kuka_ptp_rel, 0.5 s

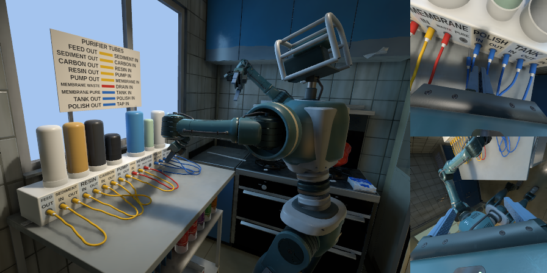R joints 104 25 -58 64 -48 107 -145, 451 -70 437, -32 65 -69, 35 -60 -72, 110. L joints 88 36 -102 87 53 -75 90, 613 245 65, 49 30 -82, 51 -86 -2, 5. Torso joints 458. Base. Camera -293 778 431, 74 -64 -22, -65 -76 4

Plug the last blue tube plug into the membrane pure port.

R: PTP_REL {A1 0.73, A2 -0.49, A3 0.05, A4 -1.07, A5 0.14, A6 0.54, A7 0.08}
L: PTP_REL {A1 0.75, A2 3.80, A3 -2.02, A4 6.27, A5 -2.71, A6 -2.02, A7 5.68}
L: GRIP(7.4)
SET_torso({t1 -5.5})
